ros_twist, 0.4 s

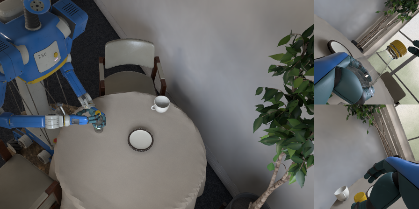R 464 -24 963, 2 94 -33, 98 4 18, 60, tips 15 9 124, 21 85 125, 5 85 126. L 484 -14 836, 55 -84 0, -84 -54 6, 6, tips 14 -35 120, 20 -60 121, 4 -52 116. Base. Camera 1209 -778 2402, -27 56 -78, 81 58 13

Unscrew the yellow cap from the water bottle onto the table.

right_twist: {linear: {x: -0.010, y: -0.023, z: -0.030}, angular: {x: 0.48, y: 0.28, z: -0.42}}
right_gripper: {position: 0.060}
right_thumb: {thumb_x: 0.000, thumb_y: 0.000, thumb_z: 0.000}
right_index: {index_x: 0.000, index_y: 0.000, index_z: 0.000}
right_middle: {middle_x: 0.000, middle_y: 0.000, middle_z: 0.000}
left_twist: {linear: {x: 0.000, y: 0.000, z: 0.000}, angular: {x: 0.00, y: 0.00, z: 0.00}}
left_gripper: {position: 0.000}
left_thumb: {thumb_x: 0.004, thumb_y: 0.002, thumb_z: 0.000}
left_index: {index_x: 0.000, index_y: 0.000, index_z: 0.000}
left_middle: {middle_x: 0.000, middle_y: 0.000, middle_z: 0.000}
cmd_vel: {linear: {x: 0.000, y: 0.000}, angular: {z: 0.000}}
